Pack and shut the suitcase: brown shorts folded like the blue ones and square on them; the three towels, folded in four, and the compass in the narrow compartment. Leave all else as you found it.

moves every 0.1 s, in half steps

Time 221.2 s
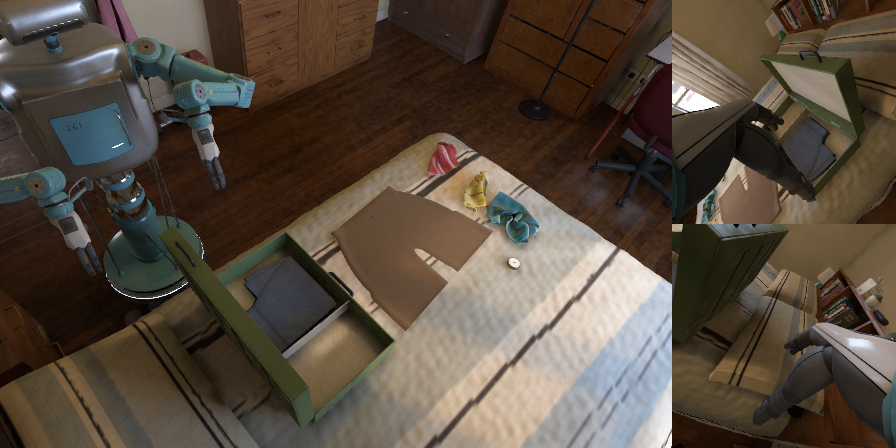C552 R350756410500600500551500414096t515488623i521606624m504606625e265720430 L425730469500600500448500586096t515512623i521394624m504394625e435717550

hold
R498496504500496500500
R495490512500488500500
R493482520500480500500
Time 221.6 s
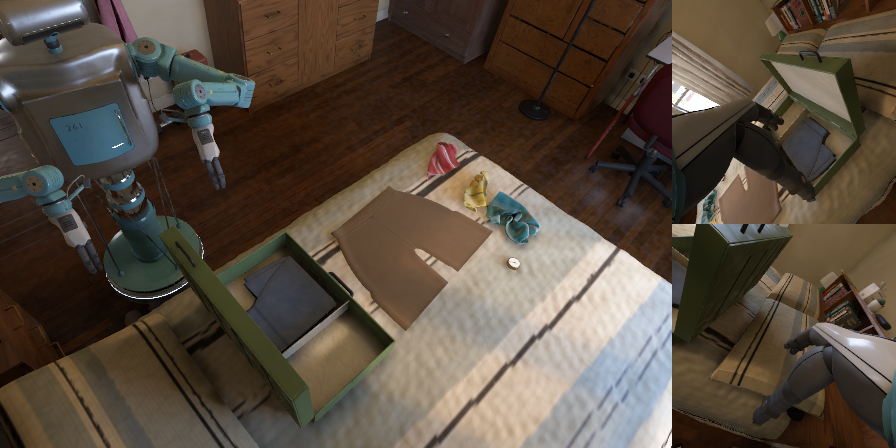C552 R350755411500600500555500416096t515488623i521606624m504606625e264720430 L425730469500600500448500586096t515512623i521394624m504394625e435717550

R489478525500472500500
R488474531500468500500
R488474531500468500500
R488472531500468500500
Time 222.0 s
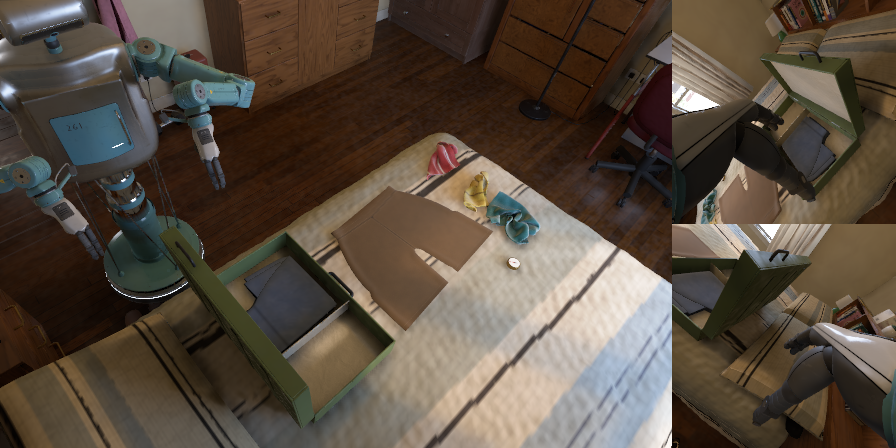C552 R347750418500600499572500430096t515488623i521606624m504606625e259718429 L425730469500600500448500586096t515512623i521394624m504394625e435717550

R488472531502468500500
R488474531502468500500
R488474531502468500500
R486474531500468500500
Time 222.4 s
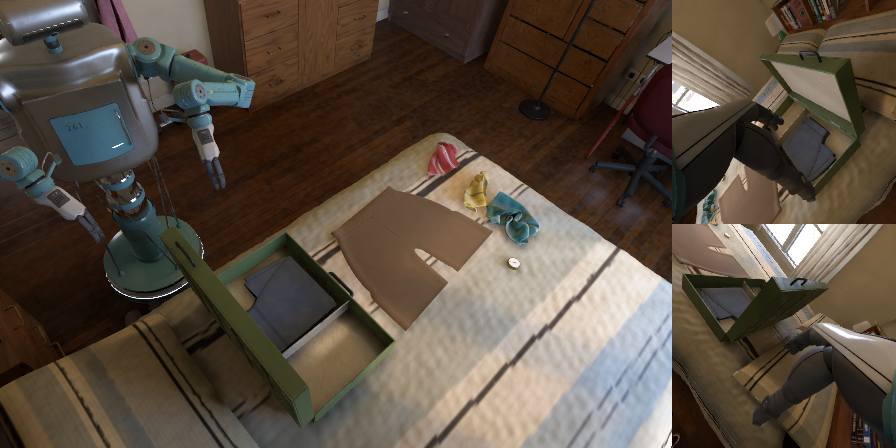C552 R345743425500600500587500452096t515488623i521606624m504606625e254716429 L425730469500600500448500586096t515512623i521394624m504394625e435717550

R488472531500468500500
R488472531500468500500
R489474529502468500500
R488474531502468500500
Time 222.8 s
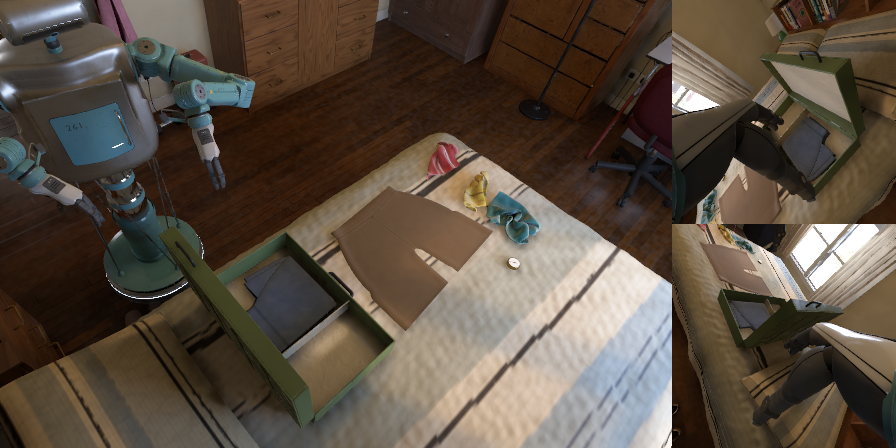C552 R342737432500600500596500474096t515488623i521606624m504606625e251714429 L425730469500600500448500586096t515512623i521394624m504394625e435717550

R488474531500468500500
R489476527500472500500
R491480522502478500500e494486498
R495488514502486500500
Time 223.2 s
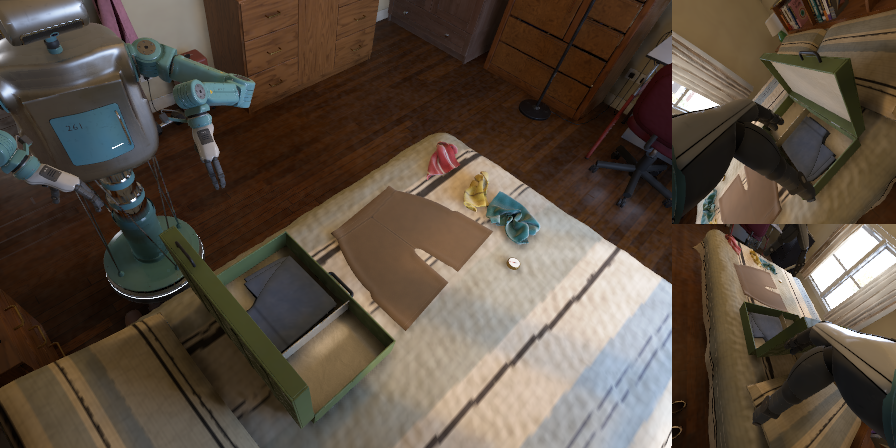C552 R340733437501600500600499492096t515488623i521606624m504606625e250712429 L425730469500600500448500586096t515512623i521394624m504394625e435717550

hold
hold
hold
B500501500
B497508500
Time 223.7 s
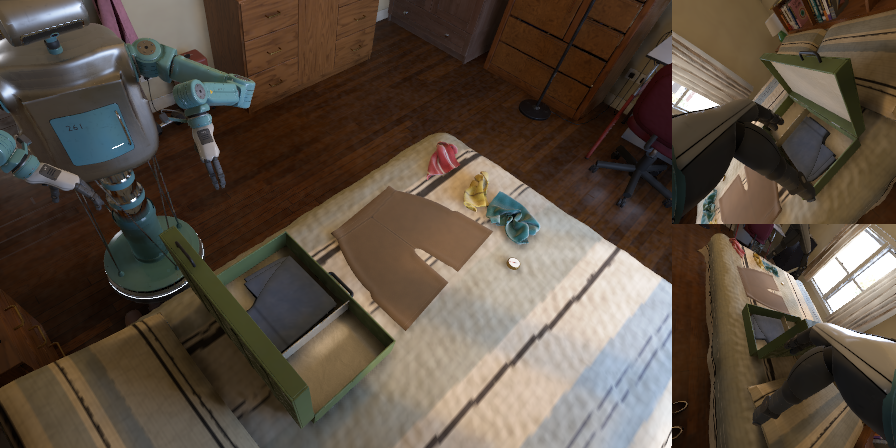C552 R340733438501600500600499493096t515488623i521606624m504606625e250711429 L425730469500600500448500586096t515512623i521394624m504394625e435717550

R500500500 B493520500
B490534501
B486545501
B484553501
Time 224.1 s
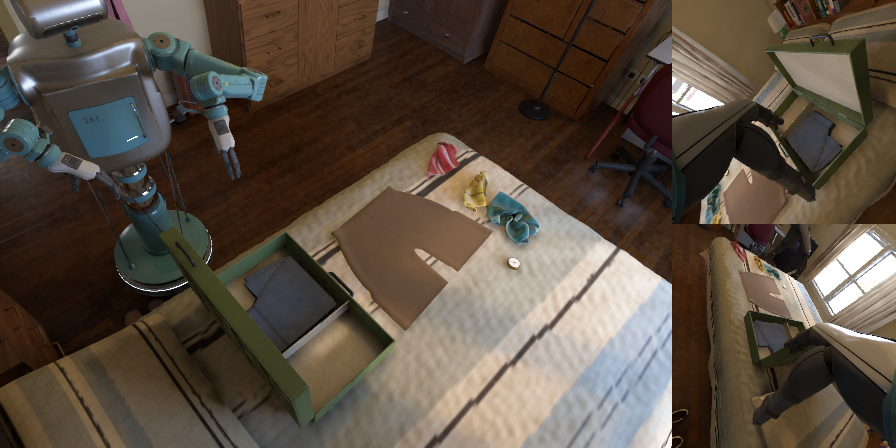C552 R352733450501600501600499494096t515488623i521606624m504606625e259711439 L436730482500600500448500585096t515512623i521394624m504394625e444717561

B482557501
B482557501
B483554501
B486548501
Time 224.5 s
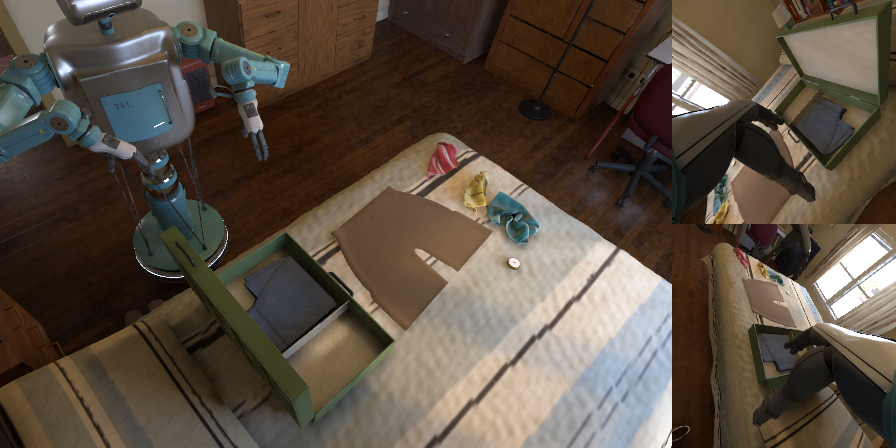C552 R369732470500600500600500494096t515488623i521606624m504606625e276711458 L454730502500600500448500585096t515512623i521394624m504394625e462717580

B489538501
B492525501
R496502496500500500500 B496512500
B500505500
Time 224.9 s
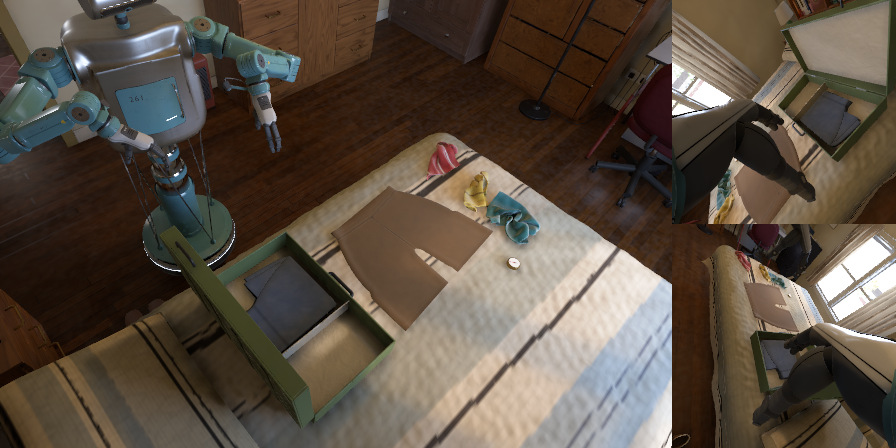C552 R376732478500600500600500494096t515488623i521606624m504606625e285711468 L461730510500600500448500585096t515512623i521394624m504394625e470717590

B502506501
B504513503
B507522505
B509530506
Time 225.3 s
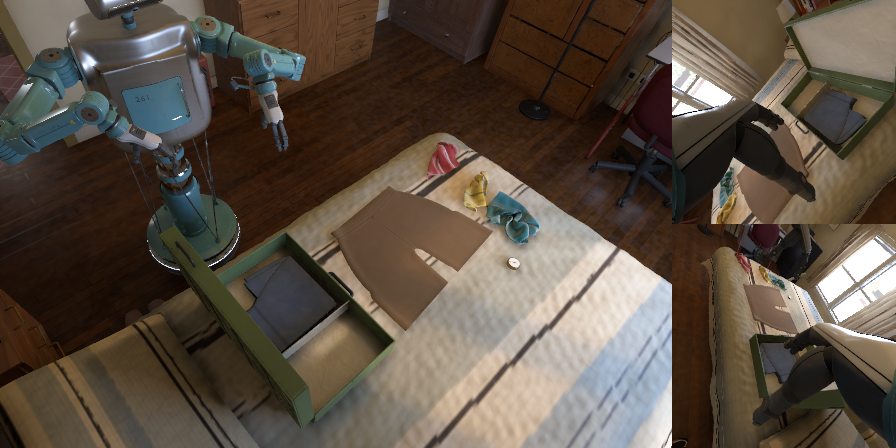C552 R384732479500600500600500495096t515488623i521606624m504606625e292711468 L468730512500600500447500585096t515512623i521394624m504394625e476717593

B510536507
B511541508
B513547509
B515552510
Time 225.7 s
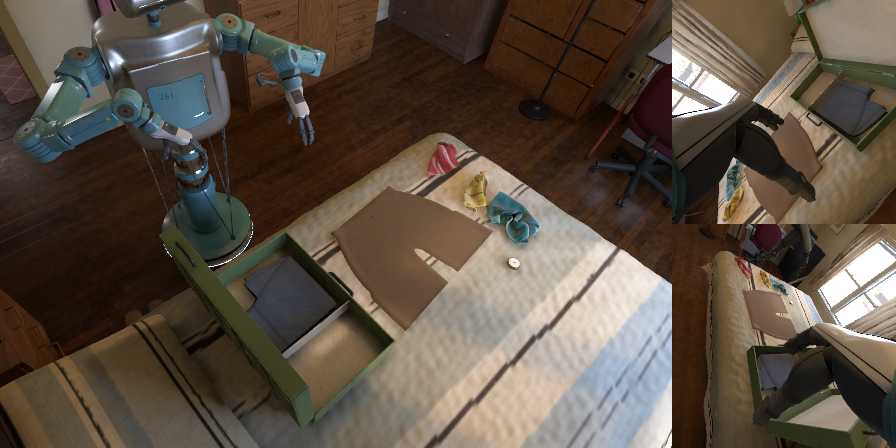C552 R402733485500600500600500497096t515488623i521606624m504606625e312711472 L485730520500600500445500583096t515512623i521394624m504394625e493717601

B516556511
R502500500 B517559511
B518562512
B518565513
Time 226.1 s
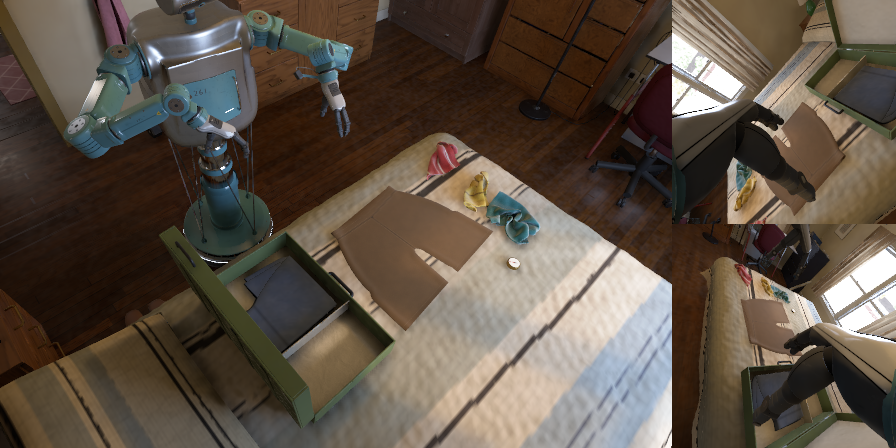C552 R435733496500600500600500501096t515488623i521606624m504606625e342711479 L517730534500600500442500581096t515512623i521394624m504394625e518717614

B519567513
B519568513
B519568514
B519568514
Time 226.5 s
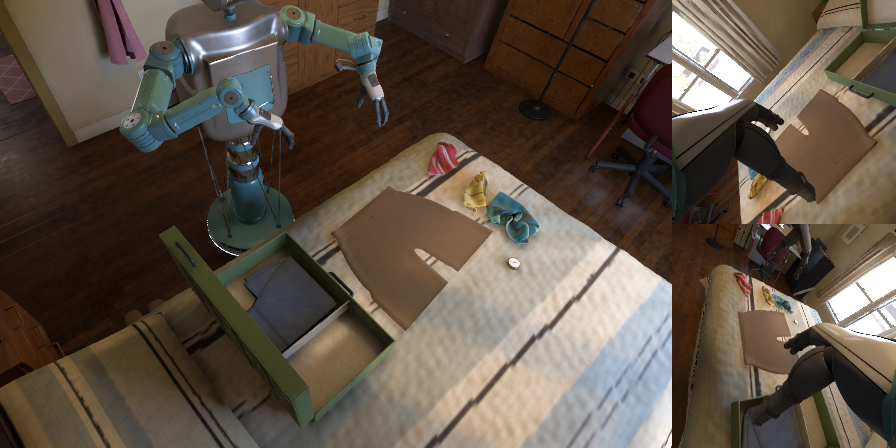C552 R469733509500600500600500505096t515488623i521606624m504606625e376711488 L550730550500600500438500579096t515512623i521394624m504394625e547717630

B519567513
B519565512
B518563512
B517560512
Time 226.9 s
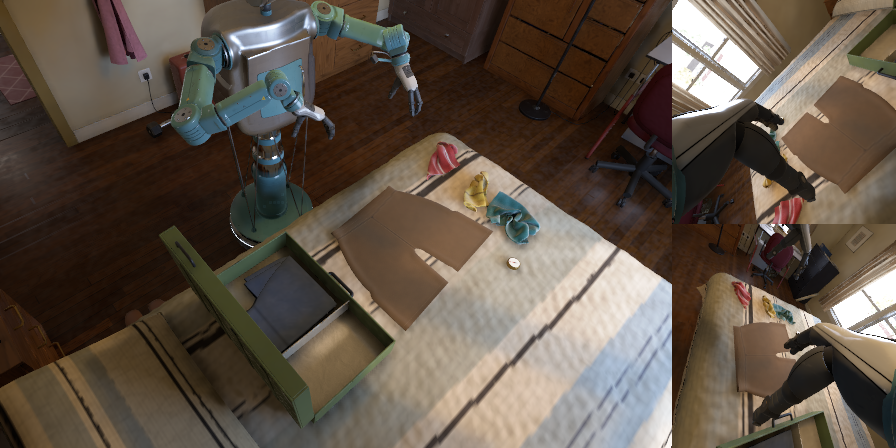C552 R501733522500600500600500509096t515488623i521606624m504606625e409711498 L579730566500600500435500576096t515512623i521394624m504394625e574717646

B516555511
B514550510
B513546509
B512541508
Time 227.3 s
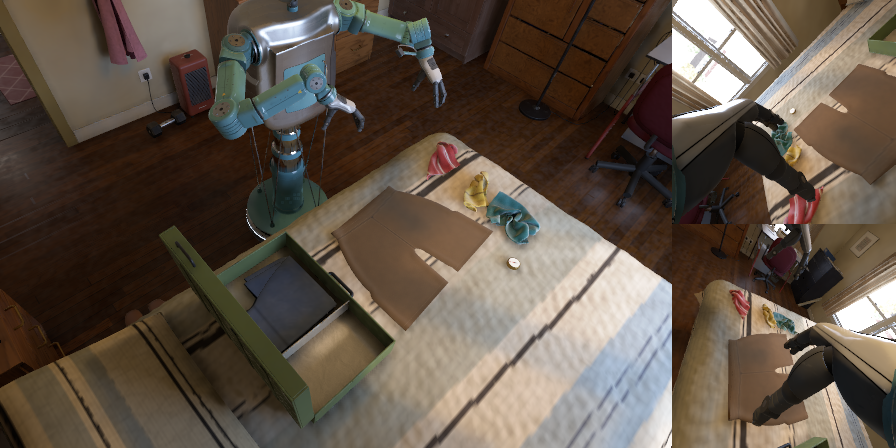C552 R522733532500600500599500512096t515488623i521606624m504606625e434711506 L599730578500600500433500575096t515512623i521394624m504394625e594717660

B510535507
B508528506
B506521504
B504514503
